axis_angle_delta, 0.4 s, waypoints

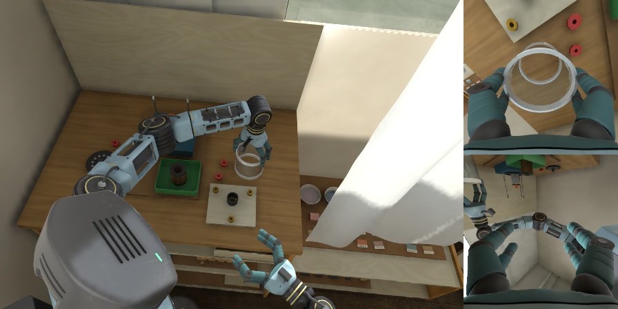R 358 38 220, -25 97 0, -97 -25 0, 80, tips 19 -48 131, 19 48 131, -19 48 131, -19 -48 131. L 573 349 120, 0 0 -100, -43 90 0, 96, tips 19 55 131, 19 -57 132, -19 -58 132, -19 57 132. Base. Camera 137 -150 1052, 33 46 -82, 86 -51 5

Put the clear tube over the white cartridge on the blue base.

right position: -0.1 0.0 0.0; thumb: 0.0 0.0 0.0; index: 0.0 0.0 0.0; middle: 0.0 0.0 0.0; ring: 0.0 -0.1 0.0
left position: -3.5 5.0 8.3; rotation: 0.52 0.70 0.50 0.1; gripper: 8.0; thumb: -0.1 -2.0 0.2; index: 0.0 3.3 0.1; middle: 0.0 3.2 0.2; ring: 0.0 -3.2 0.2
base: 0.0 0.0 0.0
